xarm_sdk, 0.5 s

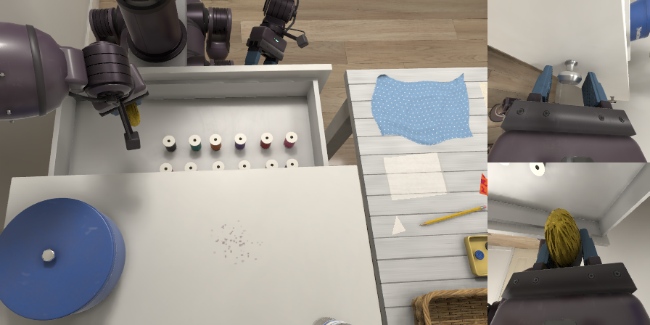R 453 7 202, -24 -12 -96, 46 -89 0, 37. L 283 303 30, 87 -35 -36, 1 -71 71, 52. Camera 804 199 848, -31 6 -95, 5 100 5
right.set_servo_cartesian([452.7, 6.9, 202.1, 179.9, 15.5, 27.3])
right.set_gripper_position(336)
left.set_servo_cartesian([282.9, 302.7, 30.0, 116.7, -37.5, 51.1])
left.set_gripper_position(471)

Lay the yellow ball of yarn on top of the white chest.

right.set_servo_cartesian([491.7, 26.1, 201.3, 179.9, 15.5, 27.3])
right.set_gripper_position(302)
left.set_servo_cartesian([282.9, 302.7, 30.0, 116.7, -37.5, 51.0])
